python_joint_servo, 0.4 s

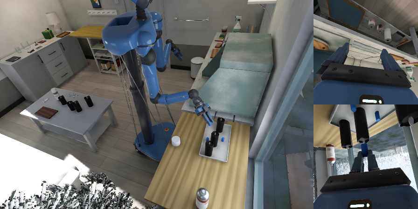R joints 16 -5 119 -29 -71 34, 489 -438 1060, 49 -61 -62, 78 63 0, 17. L joints 76 1 120 35 -108 -61, 288 541 1050, 57 0 -82, 0 100 0, 94. Torso joints 801. Base. Camera 318 -1286 1993, -16 73 -66, 99 11 -12
right.servo_j([0.279, -0.084, 2.081, -0.498, -1.236, 0.592])
right.gripper.move(0.017)
left.servo_j([1.325, 0.020, 2.089, 0.616, -1.882, -1.063])
left.gripper.move(0.094)
torso.move(0.801)
base.move(0.000, 0.000, 0.000)

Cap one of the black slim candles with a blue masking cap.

right.gripper.move(0.009)
